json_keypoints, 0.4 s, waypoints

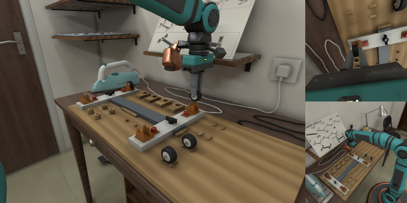R 657 173 884, 0 -1 -100, -93 -38 0, 17. Camera 315 -322 1084, 32 87 -38, 94 -35 -2
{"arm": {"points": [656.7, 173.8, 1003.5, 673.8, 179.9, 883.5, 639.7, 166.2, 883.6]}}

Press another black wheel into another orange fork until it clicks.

{"arm": {"points": [653.6, 180.9, 993.9, 663.3, 185.0, 873.9, 644.8, 177.4, 873.9]}}
